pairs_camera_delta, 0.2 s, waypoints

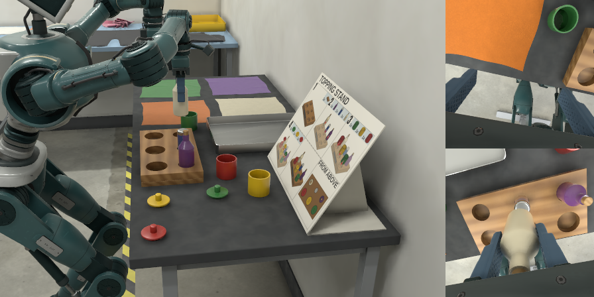R -122 -155 1420, -1 91 41, 15 41 -90, 43. L -231 -297 1685, -1 91 41, 16 41 -90, 110. Base. Camera 1448, 1 -91 -41

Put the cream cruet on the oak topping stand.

R: position x=-7 y=-10 z=+50 rotation rx=+0.3 ry=-2.4 rz=-0.7 grip=-10 | L: position x=+0 y=+0 z=+0 rotation rx=-0.1 ry=+0.0 rz=+0.0 | base forward=+0 left=+0 turn_left=+0.0
